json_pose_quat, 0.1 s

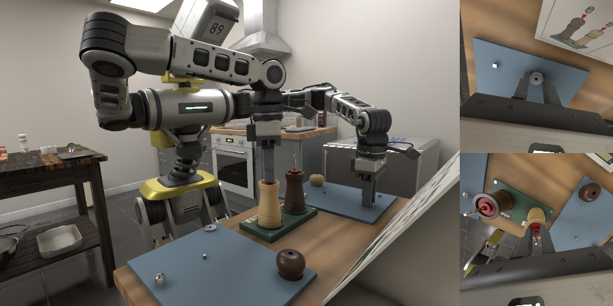R 419 6 133, 0 0 -100, 73 -69 0, 17. L 502 288 21, 0 0 -100, 20 -98 0, 26. Base. Camera 792 -356 284, -81 56 -19, 58 81 -5
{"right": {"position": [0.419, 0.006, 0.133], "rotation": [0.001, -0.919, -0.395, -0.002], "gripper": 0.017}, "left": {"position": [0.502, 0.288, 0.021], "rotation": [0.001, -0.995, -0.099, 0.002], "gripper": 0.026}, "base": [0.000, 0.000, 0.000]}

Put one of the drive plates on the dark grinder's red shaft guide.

{"right": {"position": [0.419, 0.006, 0.129], "gripper": 0.011}, "left": {"rotation": [0.001, -0.995, -0.099, 0.001], "gripper": 0.020}}
